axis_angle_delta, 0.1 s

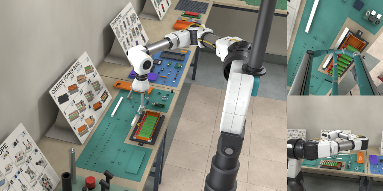R 461 -214 62, 1 0 -100, -100 0 -1, 2, tips 0 -11 199, 4 4 199, -5 3 199. Base. Camera 65 1356 1227, 19 -81 -55, -96 -27 6

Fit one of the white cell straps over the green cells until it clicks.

position: -3.8 3.2 -0.1; rotation: 0.50 0.87 0.04 0.5; gripper: 0.1; thumb: 0.0 1.0 -0.4; index: -1.3 -0.9 -0.6; middle: 1.4 -0.9 -0.6
base: 0.0 0.0 0.0
